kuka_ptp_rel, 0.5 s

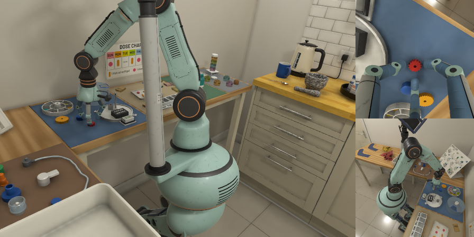R joints -39 10 121 -10 41 -42, 290 243 31, -1 0 -100, 5 100 0, 41, tips 0 -28 146, 25 14 146, -25 15 146. Torso joints 196. Base. Camera -640 677 582, 62 -63 -47, -68 -73 10

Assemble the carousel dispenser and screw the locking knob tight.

PTP_REL {A1 0.10, A2 1.59, A3 0.91, A4 -0.50, A5 -2.48, A6 0.56}
GRIP(26.2)
SET_thumb({thumb_x 0.0, thumb_y 5.2, thumb_z 0.0})
SET_index({index_x -5.7, index_y -3.0, index_z 0.0})
SET_middle({middle_x 4.1, middle_y -2.4, middle_z 0.0})
